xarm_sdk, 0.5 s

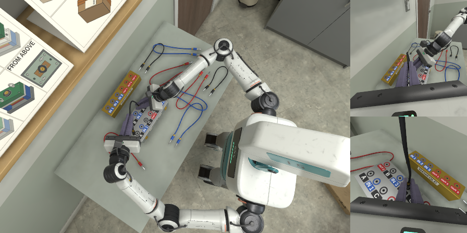R 638 -145 95, 67 27 -69, 37 -93 0, 12. L 609 -42 287, 18 -85 -50, -98 -20 0, 5. Base. Camera 372 87 1085, 6 -22 -97, -97 -23 0
right.set_servo_cartesian([638.2, -144.6, 95.4, -179.9, -46.3, 21.9])
right.set_gripper_position(78)
left.set_servo_cartesian([608.7, -42.2, 287.1, -179.7, -59.8, -78.5])
left.set_gripper_position(33)
base.move(0.0, 0.0, 0.0)

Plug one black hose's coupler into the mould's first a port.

right.set_servo_cartesian([637.9, -143.7, 98.4, -179.9, -46.3, 21.9])
right.set_gripper_position(0)
left.set_servo_cartesian([611.7, -42.6, 285.3, -180.1, -59.8, -78.2])
left.set_gripper_position(0)
